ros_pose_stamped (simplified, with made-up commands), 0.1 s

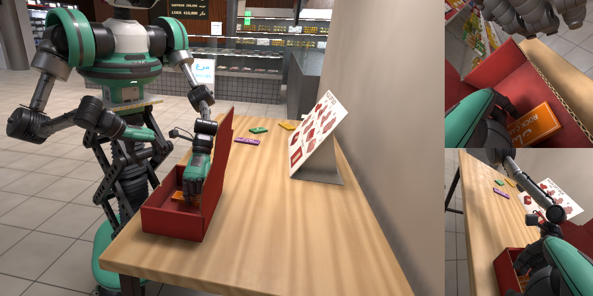R 400 -184 133, 3 21 -98, 18 96 21, 31, tips 15 24 124, 21 70 126, 4 70 125, -13 71 122, -27 72 109. L 511 -111 18, 0 0 -100, -49 87 0, 25, tips 14 -18 124, 16 -73 125, 6 -45 63, -10 -43 56, -22 -42 51. Base. Camera 1034 -599 487, -59 71 -39, 76 65 4
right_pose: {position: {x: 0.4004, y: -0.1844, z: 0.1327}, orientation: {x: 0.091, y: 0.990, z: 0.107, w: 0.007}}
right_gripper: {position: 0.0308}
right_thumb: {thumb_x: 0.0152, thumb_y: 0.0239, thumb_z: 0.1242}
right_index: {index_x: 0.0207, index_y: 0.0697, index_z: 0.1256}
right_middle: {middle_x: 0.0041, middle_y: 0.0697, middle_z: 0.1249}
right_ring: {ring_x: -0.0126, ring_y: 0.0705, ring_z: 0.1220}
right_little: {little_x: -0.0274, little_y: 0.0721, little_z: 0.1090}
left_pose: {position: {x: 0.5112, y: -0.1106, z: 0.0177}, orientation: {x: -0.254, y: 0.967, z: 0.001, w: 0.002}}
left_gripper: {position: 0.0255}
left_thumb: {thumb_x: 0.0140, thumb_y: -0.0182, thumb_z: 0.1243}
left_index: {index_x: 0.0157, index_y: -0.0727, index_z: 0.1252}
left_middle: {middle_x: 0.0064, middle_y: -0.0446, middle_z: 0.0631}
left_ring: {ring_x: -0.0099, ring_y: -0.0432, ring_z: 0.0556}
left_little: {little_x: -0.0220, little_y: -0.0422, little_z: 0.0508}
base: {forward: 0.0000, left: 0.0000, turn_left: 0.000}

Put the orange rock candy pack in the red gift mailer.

right_pose: {position: {x: 0.4004, y: -0.1842, z: 0.1326}, orientation: {x: 0.091, y: 0.990, z: 0.107, w: 0.007}}
right_gripper: {position: 0.0306}
right_thumb: {thumb_x: 0.0153, thumb_y: 0.0238, thumb_z: 0.1240}
right_index: {index_x: 0.0207, index_y: 0.0700, index_z: 0.1248}
right_little: {little_x: -0.0278, little_y: 0.0719, little_z: 0.1090}
left_pose: {position: {x: 0.5104, y: -0.1106, z: 0.0161}, orientation: {x: -0.254, y: 0.967, z: 0.001, w: 0.003}}
left_gripper: {position: 0.0280}
left_thumb: {thumb_x: 0.0139, thumb_y: -0.0164, thumb_z: 0.1243}
left_index: {index_x: 0.0168, index_y: -0.0755, index_z: 0.1253}
left_ring: {ring_x: -0.0100, ring_y: -0.0434, ring_z: 0.0555}
left_little: {little_x: -0.0216, little_y: -0.0422, little_z: 0.0508}
